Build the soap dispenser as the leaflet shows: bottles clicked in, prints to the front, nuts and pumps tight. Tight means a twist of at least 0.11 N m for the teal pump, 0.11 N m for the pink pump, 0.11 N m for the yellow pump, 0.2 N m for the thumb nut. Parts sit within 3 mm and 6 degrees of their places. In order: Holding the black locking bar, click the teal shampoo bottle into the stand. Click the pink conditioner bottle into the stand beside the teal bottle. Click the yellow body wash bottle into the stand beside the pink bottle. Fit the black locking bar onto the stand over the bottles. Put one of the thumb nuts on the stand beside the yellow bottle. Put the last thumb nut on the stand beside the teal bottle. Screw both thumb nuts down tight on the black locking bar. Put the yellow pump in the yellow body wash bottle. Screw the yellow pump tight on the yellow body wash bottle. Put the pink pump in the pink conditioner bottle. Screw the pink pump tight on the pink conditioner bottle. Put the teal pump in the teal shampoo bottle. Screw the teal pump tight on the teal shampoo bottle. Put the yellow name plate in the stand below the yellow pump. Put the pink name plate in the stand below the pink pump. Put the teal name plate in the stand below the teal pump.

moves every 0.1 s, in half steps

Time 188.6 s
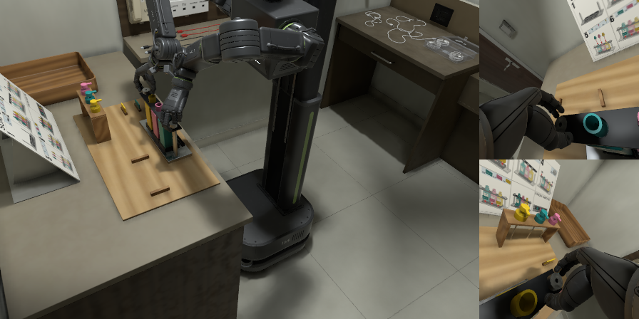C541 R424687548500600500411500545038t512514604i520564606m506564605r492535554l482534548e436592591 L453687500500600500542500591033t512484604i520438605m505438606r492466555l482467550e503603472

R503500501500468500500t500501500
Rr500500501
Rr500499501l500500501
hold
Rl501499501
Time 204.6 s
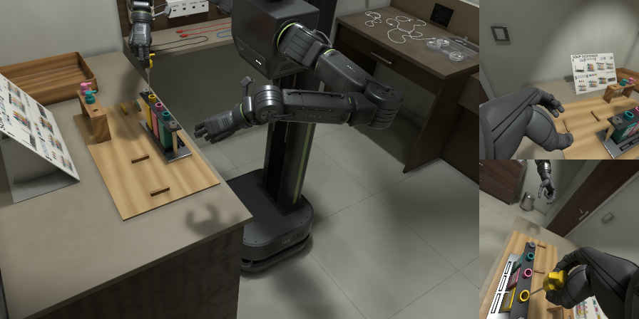C541 R431653536499600500501500400025t513519604i520557605m506557605r492535547l482535543e428606634 L484660458466576556586500552036t512485604i520437606m505437606r491466556l482467550e592635458

Rt502517496i499491498m499492498r500501500
hold
hold
R501516502500498500500m500492497
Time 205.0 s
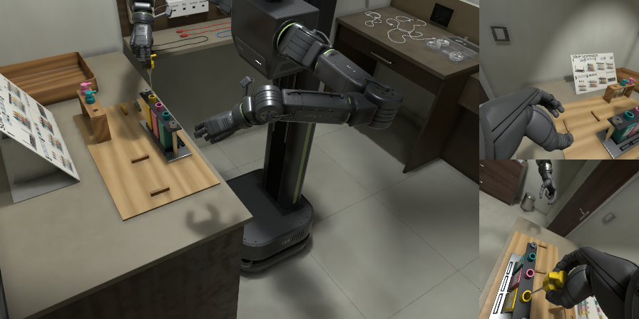C541 R431654536499600500502500400026t513519605i520558606m505557605r492536547l482535543e428607634 L483660458466576556586500552036t512485604i520437606m505437606r491466556l482467550e592635458

R501536502499496498500
R499564503
R500582504499496498500e490530493
R500588504e490528493
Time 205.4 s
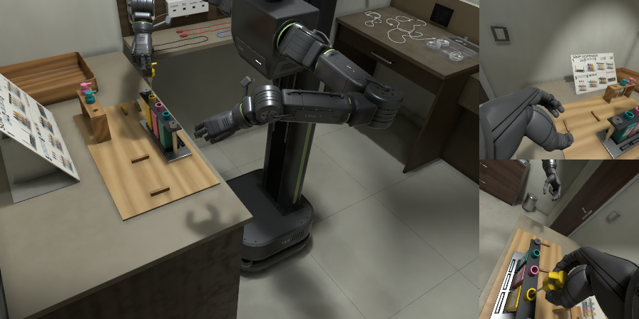C541 R431663536500600500504500400026t513519605i520557606m505557605r492536547l482535543e427611633 L483660458466576556586500552036t512485604i520437606m505437606r491466556l482467550e592635458

R502584504
R504564503t501520494i499489497m500491497
R504546503t501518495i499490497m500492497
R501526502
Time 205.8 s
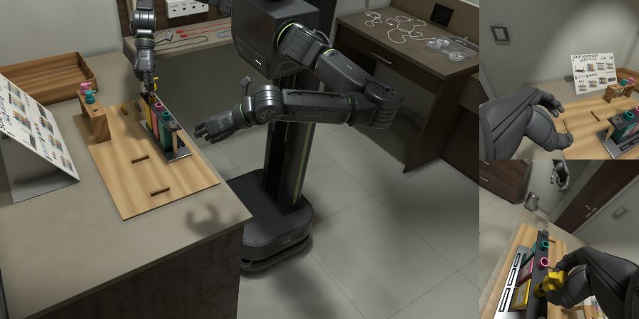C541 R431675536501600500504500400026t513519605i521557606m505557605r492536547l482535543e425615632 L483660458466576556586500552036t512485604i520437606m505437606r491466556l482467550e592635458

hold
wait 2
R502498504
hold
R502500504
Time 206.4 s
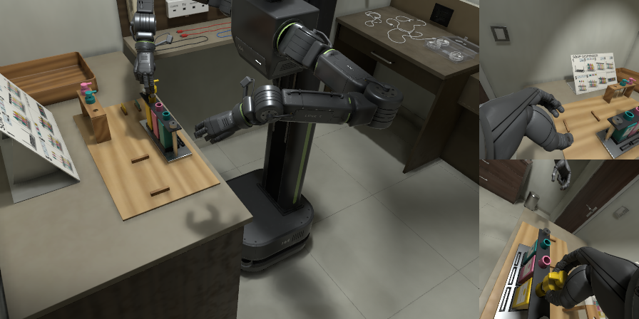C541 R431677536501600500504500400026t513518605i520557605m505557605r492536547l482535543e425616632 L483660458466576556586500552036t512485604i520437606m505437606r491466556l482467550e592635458

R501504502501502502500
R501508502
R501510502
R501510502500502500500
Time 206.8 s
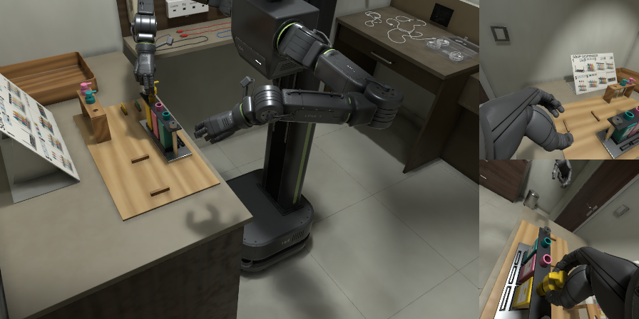C541 R431678536500600500503500400026t513518605i520557605m505557605r492536547l482535543e425616631 L483660458466576556586500552036t512485604i520437606m505437606r491466556l482467550e592635458

R501510502500504500500
R501508502
R501508502
R501510502
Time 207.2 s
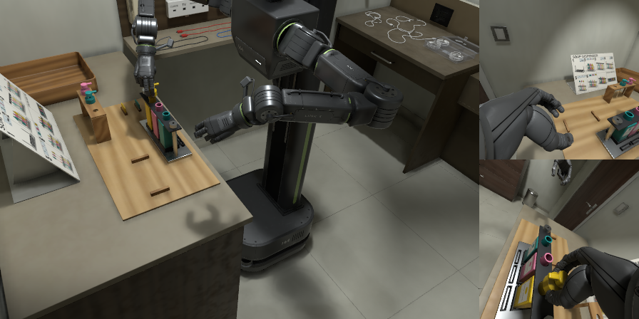C541 R431680536500600500502500400026t513518605i521557605m505557605r492536547l482535543e425616631 L483660458466576556586500552036t512485604i520437606m505437606r491466556l482467550e592635458

R499510503
R499512503
R502512504
R502512504
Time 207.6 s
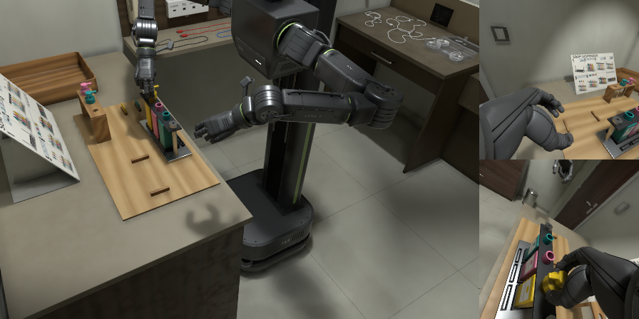C541 R431682536500600500502500400026t513518605i520557605m505557605r492536547l482535543e425618631 L483660458466576556586500552036t512485604i520437606m505437606r491466556l482467550e592635458

R502510504
R501510502
R501512502t502519495
R502510504t502520494i498490497
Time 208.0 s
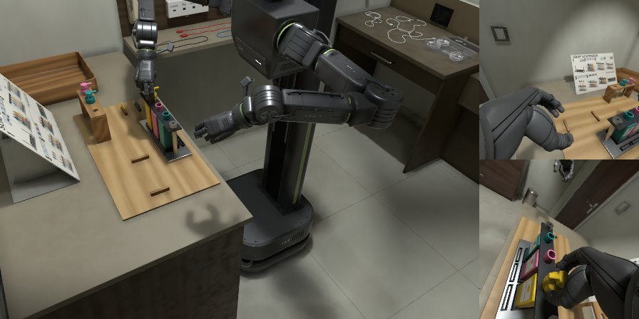C541 R431684536500600500502500400025t512519604i520557605m505556605r492536547l482535543e424618630 L484660458466576556586500552036t512485604i520437606m505437606r491466556l482467550e592635458

R502498504t503524493i498488497m500490497
hold
Rm500489496
hold
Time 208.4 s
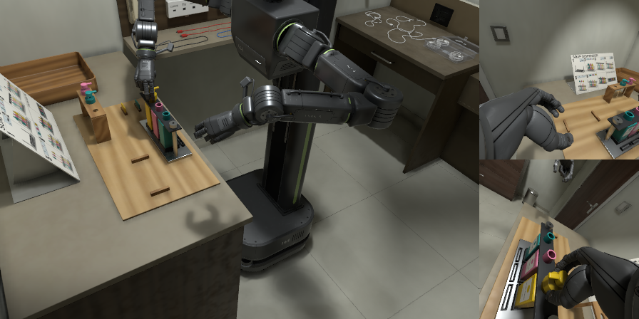C541 R431684536500600500502500400025t512519604i520557606m506557605r492536547l482535543e424618631 L483660458466576556586500552036t512485604i520437606m505437606r491466556l482467550e592635458

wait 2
R502500504500502500500t504525492i498487496
R502502504500506500500
R502502504500524500500
R502502504500544500500
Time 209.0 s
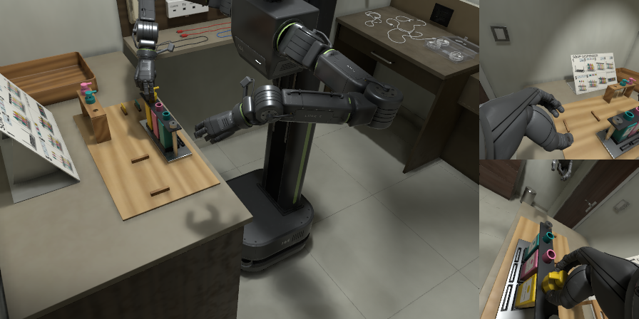C541 R431684536500600500497500400025t513519604i520557605m506557605r492536547l482535543e424618631 L483660458466576556586500552036t512485604i520437606m505437606r491466556l482467550e592635458

R504502503500562500500
R504502503500576500500
R502502504498592501500
R502502504498602501500e492510444
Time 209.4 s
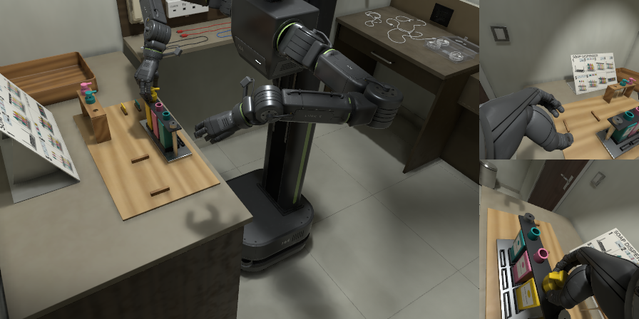C541 R431684536500600501457501410025t512519604i520557605m506557605r492536547l482535543e424620628 L483660458466576556586500552036t512485604i520437606m505437606r491466556l482467550e592635458

R504500503498604501500e493494428
R503500501498602501500e501462407
R503502501501600502500e512434388
R503502501501602502500e525416378
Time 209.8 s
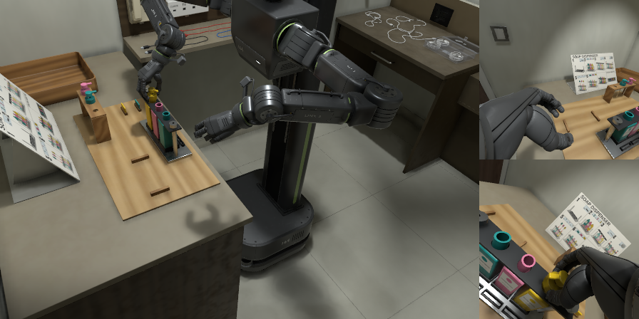C541 R431684536501600500413500451025t512519604i520557605m506557605r492536547l482535543e423615615 L483660459466576556586500552036t512485604i520437606m505437606r491466556l482467550e592635458

R504502503503608501500e544406367
R504502503501614502500e563402362
R502502504503618501500e581406362
R502500504501618502500t506524492e590420372
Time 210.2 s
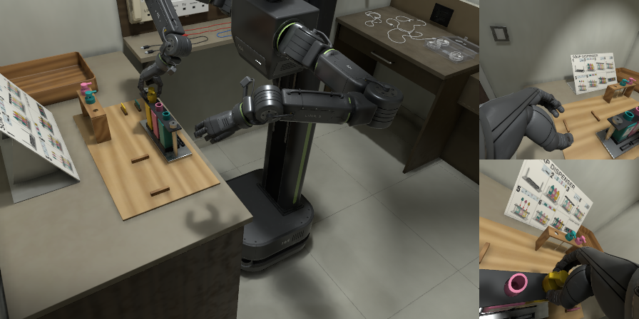C541 R431684537501600500401501514025t512519604i520557605m506557605r492536547l482535543e432598593 L483660458466576556586500552036t512485604i520437606m505437606r491466556l482467550e592635458

R501500502501606502500e583444395
R501500502501588502500e565470421
R500500500501556502500
hold
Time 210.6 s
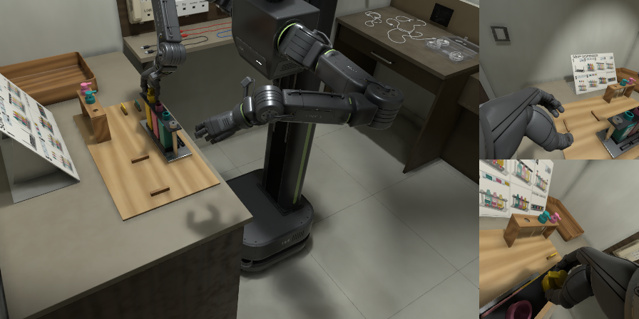C541 R431684537500600501422499563025t514519604i520557605m506556605r492536547l482535543e444591578 L484660458466576556586500552036t512485604i520437606m505437606r491466556l482467550e592635458

hold
hold
hold
R501500502
hold
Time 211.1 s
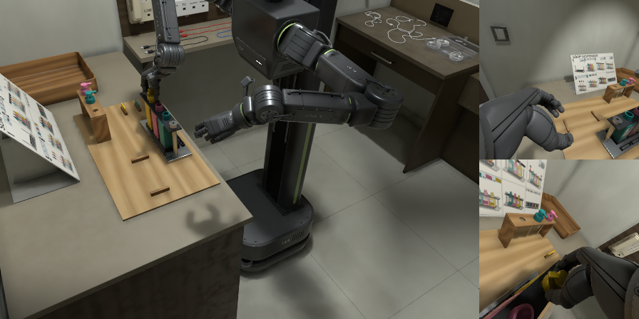C541 R431684537500600501425499566025t514519604i520557605m506556605r492536547l482535543e444591577 L484660458466576556586500552036t512485604i520437606m505437606r491466556l482467550e592635458

hold
Rt502524492m499489496
Rt501515496i499492498m499493498
R498500501500498500500t500503500i500499500m500499500
Rt500499500i500501500m500501500
R501500502497496499500t501499500i500502500m501502500
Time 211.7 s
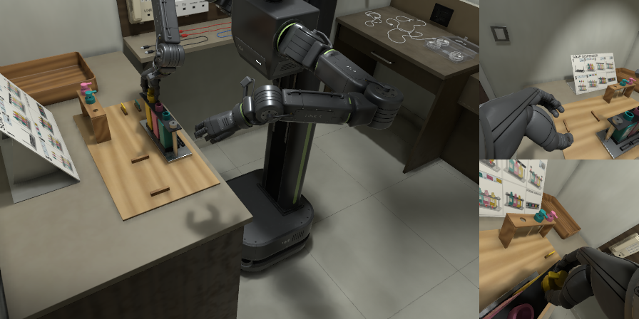C541 R431684537500600501424499565027t514518605i520558606m506557605r492536547l482535543e444591577 L484660458466576556586500552036t512485604i520437606m505437606r491466556l482467550e592635458

R501500502497496499500t501499500i500502500m501502500
R501498502500496500500t501498500i500503500m500502500
R503494501500486500500t500493500i500507500m500507500r500499502l500499502
R504490500500464500500t499493500i500507500m499509500r500498503
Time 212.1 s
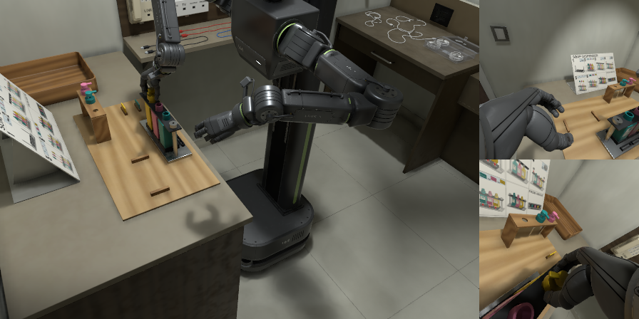C541 R431684536500600501423500563032t514516605i520561606m506560605r492536547l482535543e444591578 L483660458466576556586500552036t512485604i520437606m505437606r491466556l482467550e592635458

R504490503500436500500t499495500m499507500r500498505l501498505
R503494505500406500500t499499500l500499503e484482550
R503498505500386500500e452506582
R502500504500376500500r500500502l500500501e440520603
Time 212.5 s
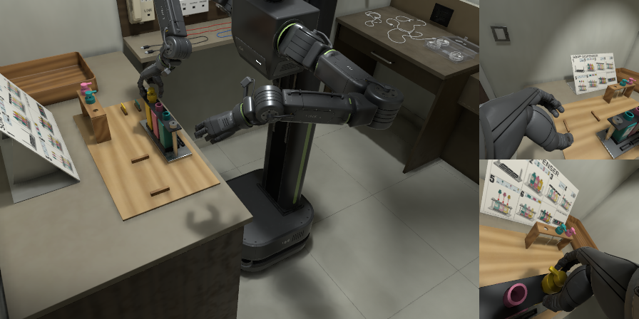C541 R431683536500600501404500527044t513510605i520567606m505568605r492534552l482533547e441588586 L484660458466576556586500552036t512485604i520437606m505437606r491466556l482467550e592635458

R502500504499374498500l500500501e427548627
R502500504497374499500r500500502e423578647
R502498504497374499500r500500502l500500501e429600659
R498498505496378502500l500500501e452592646
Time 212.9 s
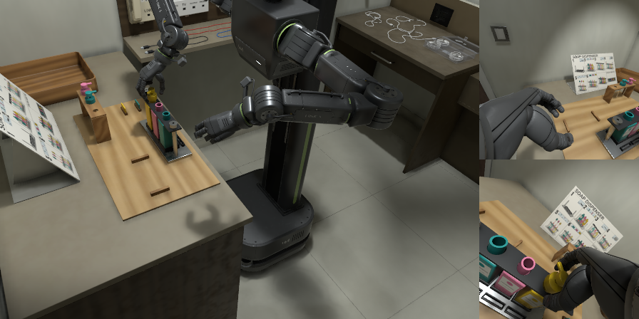C541 R432683536501600501416501446044t513511605i520567606m505568605r492534554l482533548e429598609 L483660458466576556586500552036t512485604i520437606m505437606r491466556l482467550e592635458

R496498506496386502500e475572620
R496500506498398501500l501499502e490548587
R497500504497412499500i499500500e496534557
R499498503497428499500l501500501e498526534
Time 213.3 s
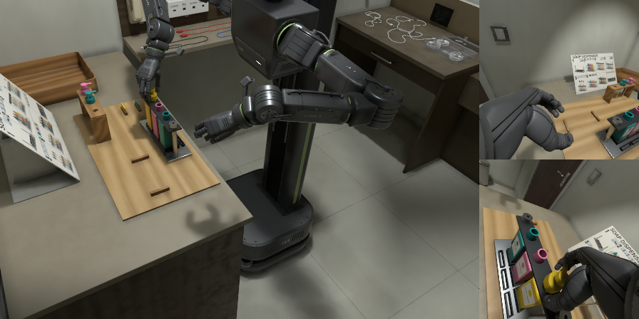C541 R432683537499600501465501406045t513511605i520568606m505568605r492534555l482533550e426608626 L483660458466576556586500552036t512485604i520437606m505437606r491466556l482467550e592636458

R499498503497440499500e498522523
R499498503497450499500
R498498501498460501500
R498498501500474500500
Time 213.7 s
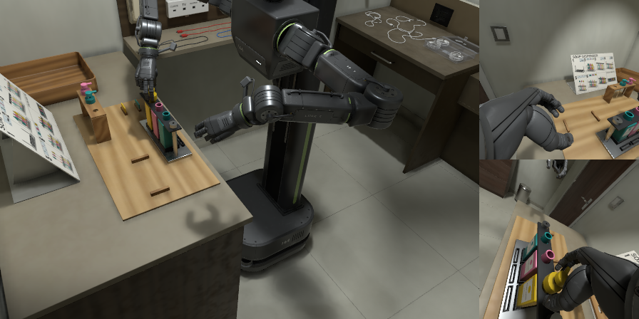C541 R431683537500600500496500400044t513511605i519568606m505568605r492534555l482533550e426611629 L483660459466576556586500552036t512485604i520437606m505437606r491466556l482467550e592635458

R501500502500488500500
hold
hold
hold
R501500502500502500500t499504500i500496500m500495500
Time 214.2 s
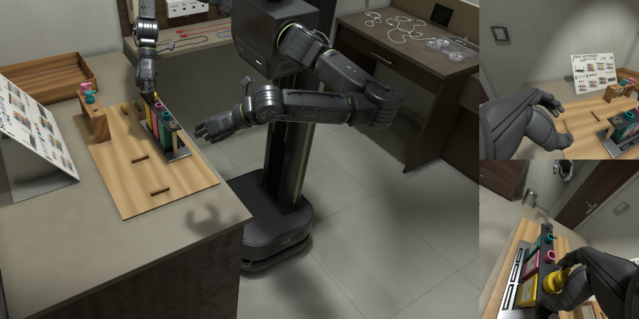C541 R431683537500600500502500400044t513511605i519568606m505568605r492534555l482533550e426611629 L483660458466576556586500552036t512485604i520437606m505437606r491466556l482467550e592635458

R502502499t499505500i500495500
R502504499500504500500i500495500m500495500
R502506499500506500500t500505500i500494500m500495500
R500504500500522500500t500504500i500495500m500496500
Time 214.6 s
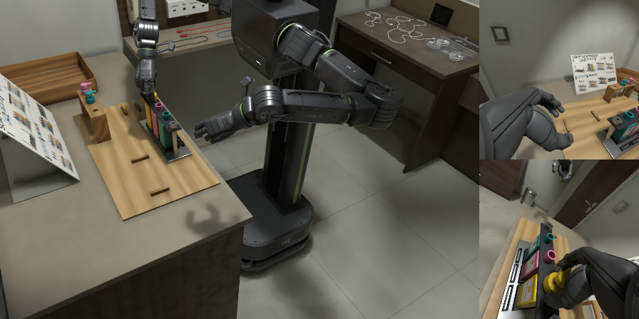C541 R431683536500600500500500400035t512515605i519563606m505563605r492534555l482533550e426611629 L483660458466576556586500552036t512485604i520437606m505437606r491466556l482467550e592635458

R501502502500540500500t500504500
R501500502500560500500t501513497i500493498m500493498r500500499l500500499
R501498502500574500500t503526491i499487496m500487495r500500497l500500498
R499498503498588501500t504529489i498485495m500485494
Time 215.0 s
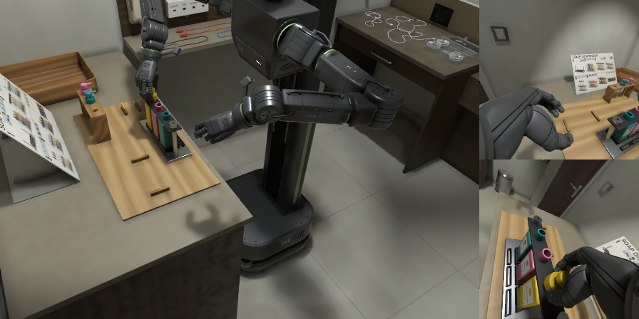C541 R431684536500600501475501403027t512520604i520559605m505559605r492534555l482533550e425612627 L484660458466576556586500552036t512485604i520437606m505437606r491466556l482467550e592635458

R499498503498598501500t503523492i498488496m499488495l501500498e491512453
R500498500499606503500t503518494i498490497m499490496r500500498l501500498
R500498500498608501500t502514496i499492498m499493497r500500498e500484410
R501498502498606501500t501510498i500494499m500495499r500500498l500500498e513454392
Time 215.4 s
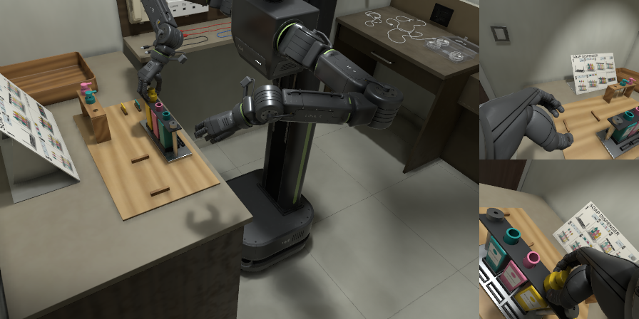C541 R431684536500600500421500439026t513520604i520559605m505558605r492534551l483533547e424614617 L484660458466576556586500552036t512485604i520437606m505437606r491466556l482467550e592635458

R500498504500604500500t501508498i500496499m500497499r500500498l500500498e534422378
R500498504503608501500r500500498e553406367
R500498504503614501500t501507499r500500498l500500498e571406363
R500496504501618502500t502512497i499493498m500494498r500501498e582418369
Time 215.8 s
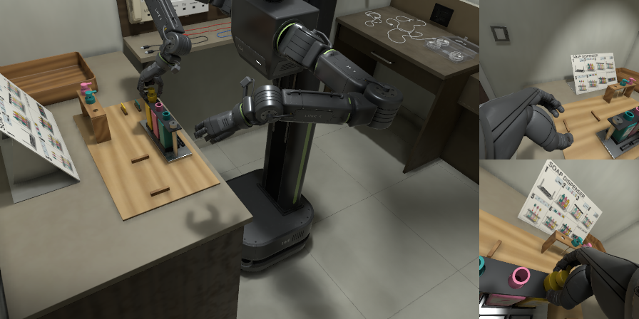C541 R431684536501600500401501489027t512520604i520559605m505559605r492534549l482533545e431600596 L483660458466576556586500552036t512485604i520437606m505437606r491466556l482467550e592635458

R500496504501616502500t502520494i498489497m500490496l500501499e586434382
R500496504501602502500t503526491i498486496m500488495e570462410
R500496504501582502500t503526491m500488496r499501499e551482434
R500496504500552500500t503527491i498486497m500488496l500501499
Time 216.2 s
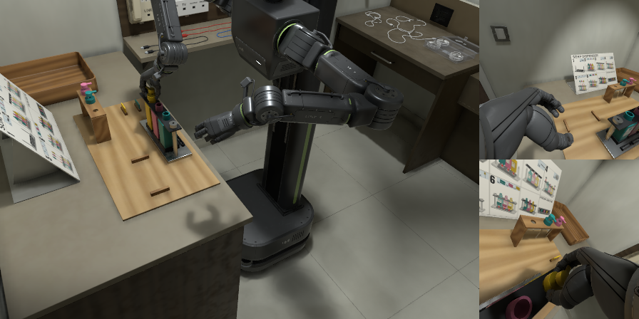C541 R431684536500600501418500557025t513520604i520558605m505558604r492535548l482534544e443591579 L484660458466576556585500552036t512485604i520437606m505437606r491466556l482467550e592635458

R500496504500526500500t503526491
Rt502522493i498489497m500491497r500501499
Rt502516496i499492498m500494498
Rt501512498i499494499m500496499
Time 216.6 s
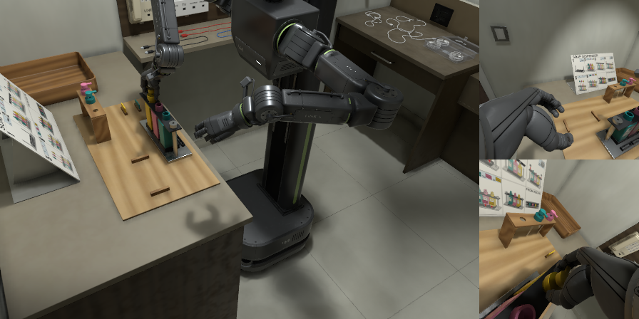C541 R431684536500600501425500566026t513519604i520558605m505557605r492536547l482535543e444591577 L483660458466576556586500552036t512485604i520437606m505437606r491466556l482467550e592635458

Rt501509498i500496499m500497499
Rt500505499i500498499m500499499
R502498504500498500500t500501500i500499500m500499500
R502496504500482500500t500499500i499501500m500501500
R504494503500458500500i499501500m500501500
R504494503500428500500t500499500i500502500m500502500
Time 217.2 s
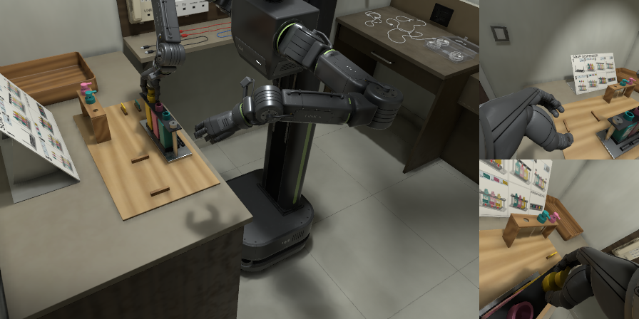C541 R431684536500600501421500562029t513517605i520559605m505559605r492536547l482535543e444590578 L483660458466576556586500552036t512485604i520437606m505437606r491466556l482467550e592635458

R504494503500400500500t500498500i500503500m500503500e478484557
R504494503500382500500t500492500i500509500m500509500r500499503l500500502e454502586
R504496503497374499500t500494500i500507500m500507500l500499503e442516607
R503498505497372499500r500498506l500498505e429546631
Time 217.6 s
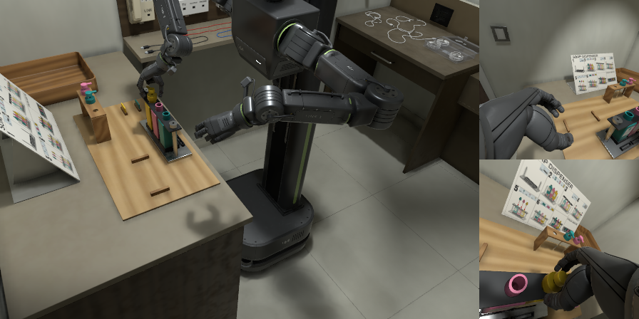C541 R431683536500600501400500507039t513513605i520565605m505565605r492535548l482535544e438589591 L484660458466576556586500552036t512485604i520437606m505437606r491466556l482467550e592635458

R503500505497372499500i500501500r500500504e423578651
R503500505498374501500r500500502l500500503e429604659
R498498505498378501500r500500502l501500501e453598644
R496498506498388501500l501500501e476572617
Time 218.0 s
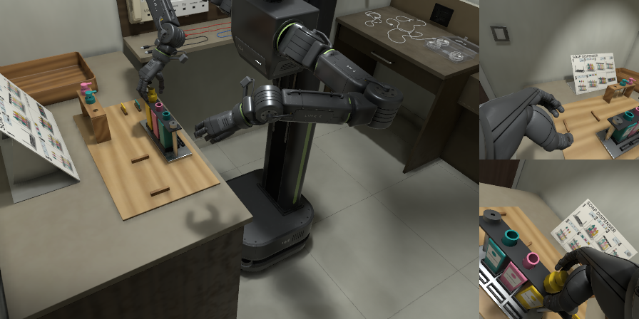C541 R432683537500600501429501430045t513510605i520568605m505567605r492534553l482533548e427603616 L483660459466576556586500552036t512485604i520437606m505437606r491466556l482467550e592635458

R495498504498400501500l500500501e491550584
R497500504497414499500r500500502l500500501e497532559
R498500501497428499500l500500501e497526537
R498498501497442499500
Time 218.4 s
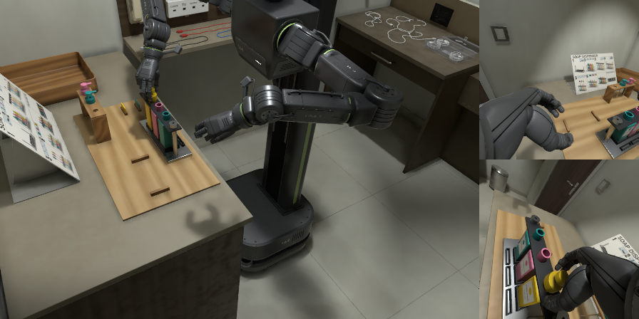C541 R431683537499600501471501404045t513510605i520568605m505567605r492534554l482533549e426610628 L484660458466576556586500552036t512485604i520437606m505437606r491466556l482467550e592635458

R498498501497450499500
R499498503497462499500
hold
R501498502500490500500
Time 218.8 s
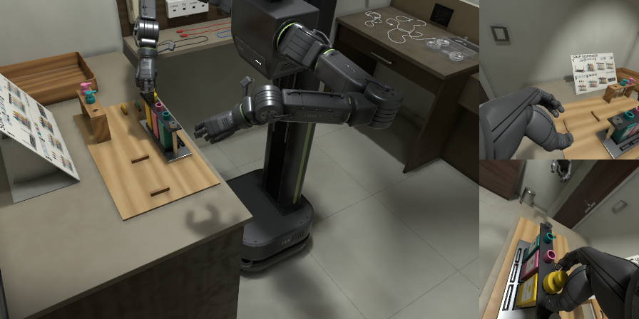C541 R431683537500600499499499400045t513510605i520568605m505567605r492534555l482533550e426611629 L483660458466576556586500552036t512485604i520437606m505437606r491466556l482467550e592635458

hold
hold
hold
R501502502500502500500t500503500i500497500m500497500
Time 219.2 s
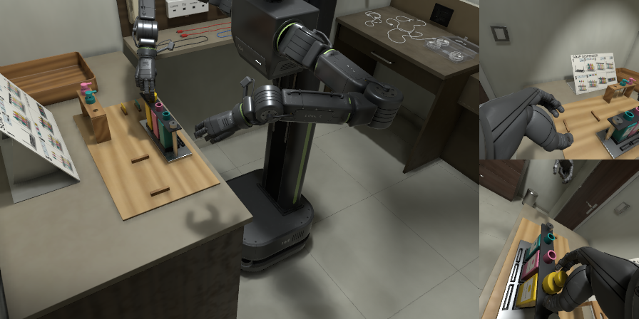C541 R431683537500600500502500400045t513510605i520568605m505567605r492534555l482533550e426611629 L483660458466576556586500552036t512485604i520437606m505437606r491466556l482467550e592635458

R501504502t500505500i500495500m500495500
R502506499500504500500t500505500i500495500m500495500
R502504499500508500500t500505500i500495500m500495500
R502504499500522500500t500504500i500495500m500495500e496512502
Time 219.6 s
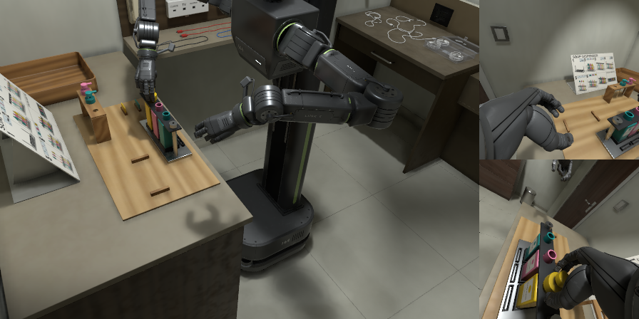C541 R431684536500600500498500400033t513516605i520562605m505561605r492534555l482533550e426611628 L483660458466576556586500552036t512485604i520437606m505437606r491466556l482467550e592635458

R501502502500540500500t500504500
R502500504500558500500t500505499i500497499m500497499
R499498503498574501500t502521494i499490497m499490496r500500498l500500499
R499498503499588503500t503532488i498484495m499484493l501500498
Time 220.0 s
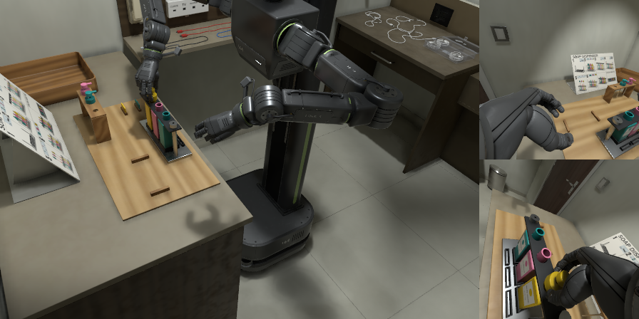C541 R431684536500600501464501407026t513520604i520559605m505559605r492534554l482533549e425614628 L484660458466576556586500552036t512485604i520437606m505437606r491466556l482467550e592635458

R499498503498600501500t504531487i498483495m499483493r500500497
R498496501498606501500t503530488l501500498e493500428
R499498503498608501500t502528489i498483495m500484494r500500498l500500498e501476407
R499498503500606500500t501522492i498487497m500488496r500500498l500500498e514444389
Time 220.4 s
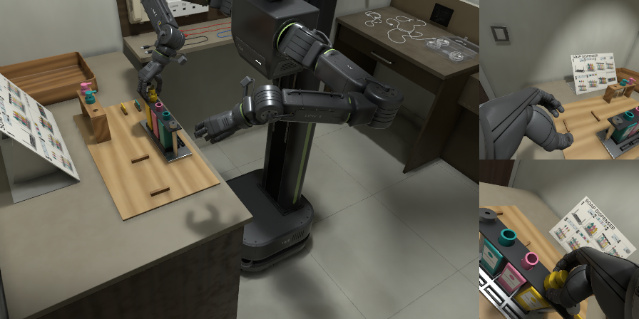C541 R431684536500600500416500445025t514521604i520558605m505558605r492534552l482533547e423614618 L483660458466576556586500552036t512485604i520437606m505437606r491466556l482467550e592635458

R499498503501604502500t500516495i498491498m501491497r500500498l500500498e533418376
R500498504501608502500t499511497i499493499m500494498r500500498e553406367
R500498504501612502500t499508498i499495499m501495499r500500498l500501498e570406366
R501498506501616502500t499506499i499496499m500497499r500500498e581418371
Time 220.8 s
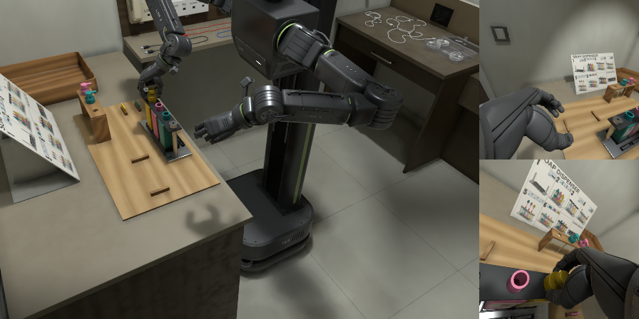C541 R431684536500600500400500507026t513519604i520559605m505559605r492534549l482534545e431600596 L484660458466576556586500552036t512485604i520437606m505437606r491466556l482467550e592635458

R501498506501616502500t499504499i499497499r500501499e581440385
R501498506501602502500m500498499e569462408
R500496504500584500500t499509498i499496499m500496499e551482434
R502496504500552500500t501516497i499493499m500494499r499501500
